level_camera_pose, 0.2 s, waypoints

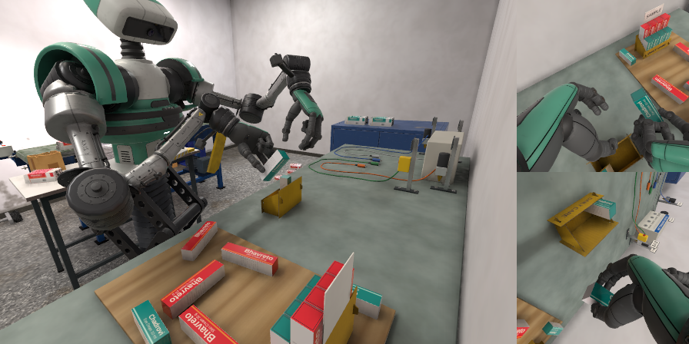R 11 207 605, 43 55 -72, 67 33 66, 23, tips 15 28 124, 24 66 125, 7 66 125, -10 43 56, -22 42 51. L 91 149 657, -40 91 -10, -67 -21 72, 48, tips 15 -16 124, 24 -78 125, 6 -78 125, -10 -41 66, -21 -39 59. Base. Camera 376, -2 33 94, 100 5 0
R503552401543555428567533566023t500500500i500500500m500500500r500500500l500500500 L523537414460591490433479572048t500500500i500500500m500500500r500500500l500500500 B500500500

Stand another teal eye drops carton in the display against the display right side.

R507550405550545426569531565008t501511497i499495499m499495498 L523532405448585494441469574047t500499500i500501500l500499500
